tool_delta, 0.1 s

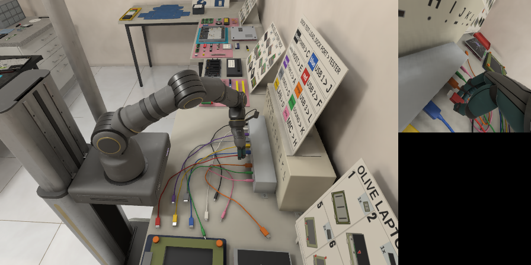R 129 715 650, 5 100 -1, -8 0 -100, 11, tips 12 26 104, 20 49 105, 6 50 105. Base. Camera 776, -4 67 74, 100 5 0

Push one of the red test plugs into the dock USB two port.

R506501516500500500489t501517495i498492497m499492496 B500500500
